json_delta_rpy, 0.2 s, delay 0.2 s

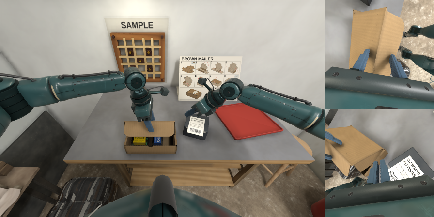R 521 -116 1026, 26 54 -80, 75 -63 -18, 6. L 463 47 1025, -2 -20 -98, -100 1 2, 53. Base. Head 0 42. Camera 113 0 1425, 74 0 -67, 0 -100 0

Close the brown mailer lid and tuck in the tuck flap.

{"right": {"position": {"x": 32.0, "y": 5.3, "z": -8.9}, "rotation": {"roll": -0.9, "pitch": 4.2, "yaw": 2.0}, "grip": 0.00}, "left": {"position": {"x": -2.0, "y": 0.0, "z": -2.0}, "rotation": {"roll": 0.0, "pitch": -0.6, "yaw": 0.5}, "grip": 0.47}}
